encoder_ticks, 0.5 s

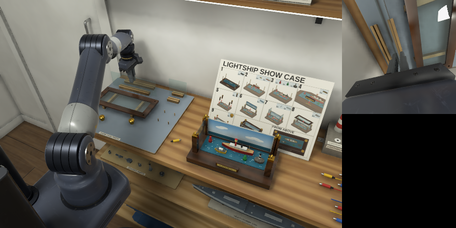R joints -22 72 33 0 75 110, 669 242 82, 0 -1 -100, -100 -3 0, 8. Torso joints 575. Base. Camera -258 -539 877, 64 40 -66, 48 -88 -6
1800,2866,2425,2044,2900,3302,8,575,0,0,2048

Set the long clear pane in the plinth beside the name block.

1800,2853,2419,2044,2918,3302,0,575,0,0,2048
